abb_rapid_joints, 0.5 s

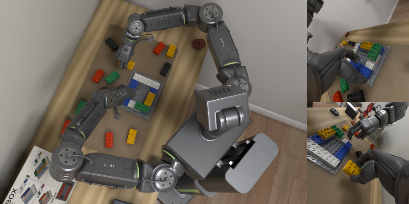R joints 92 37 -100 89 125 -62 -66, 497 -75 99, 0 1 -100, -28 96 0, 27, tips 13 18 104, 20 58 105, 6 58 105, -9 35 47, -18 35 43. L joints 113 39 -127 121 123 -30 -43, 384 48 87, 0 0 -100, 13 99 0, 51, tips 12 -7 104, 20 -71 105, 5 -71 105, -8 -34 56, -18 -33 50. Torso joints 656. Base. Camera 137 322 1346, 12 -27 -96, -73 -67 10
T_ROB_R: MoveAbsJ [91.9,37.3,-99.8,89.3,125.4,-62.1,-65.9], vmax, fine, tool0;
T_ROB_R: g_MoveTo 26.9;
T_ROB_R: Set_thumb [12.7,18.4,104.4];
T_ROB_R: Set_index [20.2,57.8,105.4];
T_ROB_R: Set_middle [5.7,58.0,105.0];
T_ROB_R: Set_ring [-8.8,35.4,47.1];
T_ROB_R: Set_little [-18.2,34.9,43.0];
T_ROB_L: MoveAbsJ [113.0,38.8,-127.3,120.6,122.6,-30.4,-42.9], vmax, fine, tool0;
T_ROB_L: g_MoveTo 51.0;
T_ROB_L: Set_thumb [12.3,-7.4,104.4];
T_ROB_L: Set_index [20.2,-71.1,105.2];
T_ROB_L: Set_middle [5.2,-70.9,105.2];
T_ROB_L: Set_ring [-8.4,-33.7,55.6];
T_ROB_L: Set_little [-18.2,-33.2,50.1];
Set_torso [656.1];
Set_base [0.0,0.0,0.0];

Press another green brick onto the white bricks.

T_ROB_R: MoveAbsJ [91.9,35.3,-99.7,90.0,128.8,-75.2,-84.6], vmax, fine, tool0;
T_ROB_R: g_MoveTo 12.3;
T_ROB_R: Set_thumb [14.4,33.0,101.0];
T_ROB_R: Set_index [19.1,49.8,103.4];
T_ROB_R: Set_middle [5.4,51.1,102.8];
T_ROB_R: Set_ring [-8.9,35.5,46.9];
T_ROB_R: Set_little [-17.9,34.9,42.9];
T_ROB_L: MoveAbsJ [115.9,45.7,-131.0,124.8,95.0,-25.5,-2.8], vmax, fine, tool0;
T_ROB_L: g_MoveTo 50.9;
T_ROB_L: Set_thumb [12.3,-7.3,104.4];
T_ROB_L: Set_index [20.2,-71.4,105.2];
T_ROB_L: Set_middle [4.6,-71.4,105.4];
T_ROB_L: Set_ring [-8.5,-33.8,55.0];
T_ROB_L: Set_little [-17.8,-33.3,49.8];
Set_base [0.0,-0.1,0.0];
